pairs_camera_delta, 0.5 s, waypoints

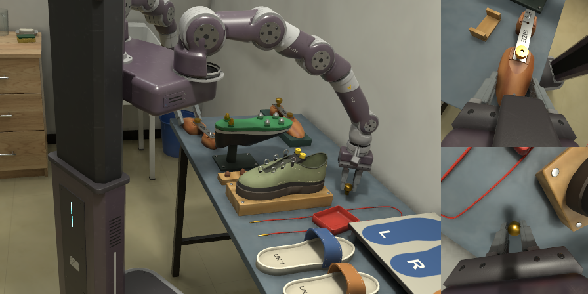R 402 121 1488, -9 89 45, -98 -15 10, 26. L -118 -102 1837, 31 93 -20, -83 16 -53, 70. Base. Camera 1563, 10 -89 -44

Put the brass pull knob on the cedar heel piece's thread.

R: position x=-14 y=-58 z=+38 rotation rx=+0.2 ry=+0.1 rz=+0.0 grip=-26 | L: position x=+0 y=+1 z=+0 rotation rx=+0.1 ry=+0.2 rz=-0.2 grip=-3 | base forward=+0 left=+0 turn_left=+0.0
